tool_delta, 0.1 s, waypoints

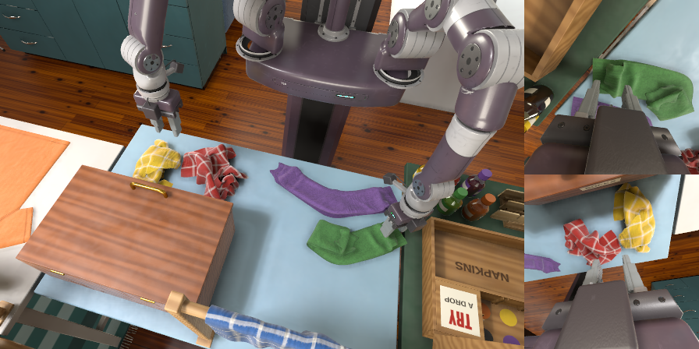R -237 633 555, 0 100 0, -96 0 28, 39. L 369 804 351, -2 100 -2, -95 -3 -32, 42. Base. Camera 1657, 1 84 55, 100 -1 0

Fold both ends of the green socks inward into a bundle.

R500500500500500500501 L499491538497500500500 B501500499
